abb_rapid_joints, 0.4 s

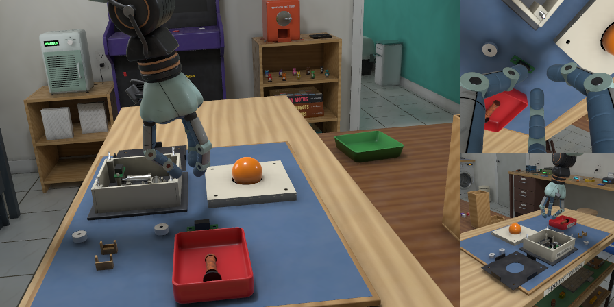R joints 11 28 92 10 44 -30, 550 -82 107, 16 7 -98, 96 21 17, 25, tips 0 -20 146, 18 11 146, -18 10 146. Torso joints 256. Base. Camera 583 -799 388, 4 94 -35, 100 -7 -6
MoveAbsJ [10.7,27.9,91.7,10.3,43.6,-29.8], vmax, fine, tool0;
g_MoveTo 25.4;
Set_thumb [0.0,-20.4,146.3];
Set_index [17.9,10.7,146.1];
Set_middle [-18.3,10.1,146.4];
Set_torso [256.2];
Set_base [0.0,0.0,0.0];

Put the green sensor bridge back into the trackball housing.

MoveAbsJ [11.8,34.1,87.1,5.8,42.2,-67.7], vmax, fine, tool0;
g_MoveTo 25.6;
Set_thumb [0.0,-20.9,146.9];
Set_index [18.0,10.8,146.1];
Set_middle [-18.2,10.0,146.5];
Set_base [-0.1,-0.2,0.0];
